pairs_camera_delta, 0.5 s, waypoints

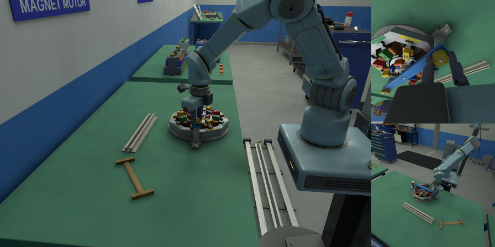R 46 -20 970, -1 90 43, -58 34 -74, 27. Base. Camera 498, 1 -90 -43

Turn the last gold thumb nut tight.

position x=+5 y=+0 z=+0 rotation rx=-0.1 ry=+6.9 rz=+3.2 grip=-27
